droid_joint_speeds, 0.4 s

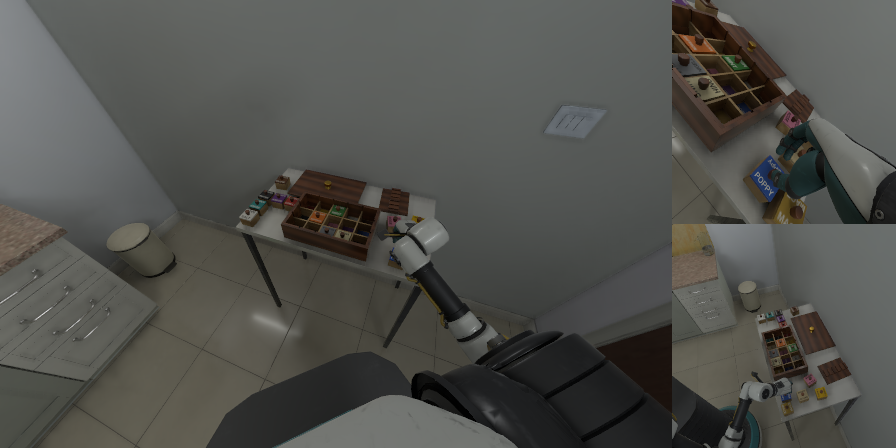R joints -6 31 116 9 -73 36, 421 -386 98, 5 -2 -100, 92 -38 6, 22, tips 15 28 124, 24 66 125, 7 65 125, -10 40 66, -22 39 59. Torso joints 447. Base. Camera 64 -33 699, 64 -23 -74, -35 -94 0

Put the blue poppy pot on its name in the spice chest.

[-0.08, 0.01, -0.06, -0.05, 0.12, 0.09, 0.77, 0.000, 0.000, 0.000, 0.000, 0.000, 0.000, 0.000, 0.000, 0.000, 0.000, 0.000, 0.000, 0.000, 0.000, 0.000, 0.000, 0.000, 0.000, 0.000]
